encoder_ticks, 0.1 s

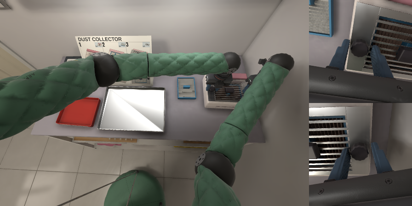R joints 39 -3 14 60 -11 -97 133, 942 -310 95, 0 1 -100, 59 -81 -1, 40. L joints 59 5 -78 60 58 -82 -102, 861 -132 97, 0 0 -100, 39 -92 0, 40. Torso joints 929. Base. Camera 383 -77 775, 34 25 -91, 49 -87 -6
2492,2012,2212,2735,1921,939,3560,40,2715,2102,1162,2735,2704,1118,883,40,929,0,0,2048

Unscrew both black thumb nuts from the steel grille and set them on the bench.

2505,1978,2276,2733,1850,948,3820,0,2730,2105,1131,2735,2732,1134,597,0,929,0,0,2048
